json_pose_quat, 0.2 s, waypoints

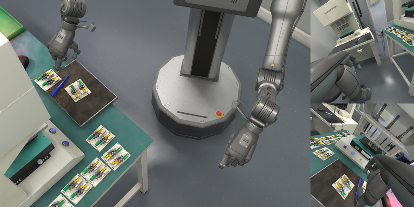R 479 -554 194, 0 1 -100, 92 -40 0, 32, tips 19 22 131, 19 90 134, 7 52 88, -12 48 79, -26 46 71. L 724 133 131, 5 -20 -98, -96 28 -10, 42, tips 18 -12 147, 18 -91 136, 7 -52 88, -12 -48 79, -25 -46 71. Camera 1240 -37 1329, -49 -10 -86, -21 98 1
{"right": {"position": [0.479, -0.554, 0.194], "rotation": [0.003, -0.837, -0.547, -0.003], "gripper": 0.032, "thumb": [0.019, 0.022, 0.131], "index": [0.019, 0.090, 0.134], "middle": [0.007, 0.052, 0.088], "ring": [-0.012, 0.048, 0.079], "little": [-0.026, 0.046, 0.071]}, "left": {"position": [0.724, 0.133, 0.131], "rotation": [0.041, 0.594, -0.798, 0.096], "gripper": 0.042, "thumb": [0.018, -0.012, 0.147], "index": [0.018, -0.091, 0.136], "middle": [0.007, -0.052, 0.088], "ring": [-0.012, -0.048, 0.079], "little": [-0.025, -0.046, 0.071]}}

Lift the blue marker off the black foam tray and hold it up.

{"right": {"position": [0.486, -0.573, 0.177], "rotation": [-0.001, -0.885, -0.465, 0.001], "gripper": 0.022, "thumb": [0.020, 0.028, 0.128], "index": [0.020, 0.081, 0.130], "ring": [-0.012, 0.047, 0.079], "little": [-0.025, 0.046, 0.071]}, "left": {"position": [0.722, 0.072, 0.126], "rotation": [0.064, 0.536, -0.829, 0.144], "gripper": 0.029, "thumb": [0.019, -0.022, 0.130], "index": [0.020, -0.082, 0.130]}}
